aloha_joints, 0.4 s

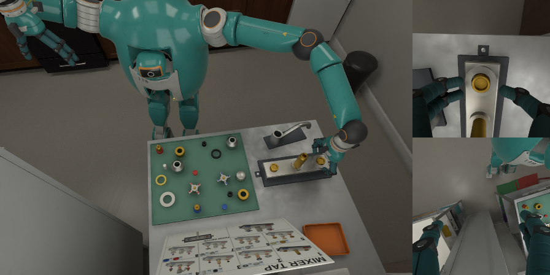R joints 120 86 -66 117 132 -110 -24, 289 -247 389, 0 0 -100, 0 100 0, 126, tips 0 -75 146, 12 74 147, -12 74 147. L joints 75 92 -97 58 -64 73 -9, 372 680 59, -7 2 -100, 97 25 -6, 55, tips 0 37 133, 12 -36 135, -12 -36 135. Torso joints 486. Base. Camera 795 306 877, -50 -7 -86, -13 99 -1
[1.307, 1.601, -1.690, 1.007, -1.124, 1.267, -0.153, 0.44, 0.000, 0.037, 0.133, 0.012, -0.036, 0.135, -0.012, -0.036, 0.135, 2.096, 1.508, -1.144, 2.039, 2.295, -1.913, -0.414, 1.00, 0.000, -0.075, 0.146, 0.012, 0.074, 0.147, -0.012, 0.074, 0.147, 0.486, 0.000, 0.000, 0.000]

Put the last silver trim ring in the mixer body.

[1.457, 1.666, -1.633, 1.218, -1.228, 1.388, -0.009, 0.44, 0.000, 0.037, 0.134, 0.012, -0.036, 0.136, -0.012, -0.036, 0.135, 2.095, 1.507, -1.145, 2.039, 2.295, -1.913, -0.414, 1.00, 0.000, -0.075, 0.146, 0.012, 0.074, 0.147, -0.012, 0.074, 0.147, 0.486, 0.000, 0.000, 0.001]
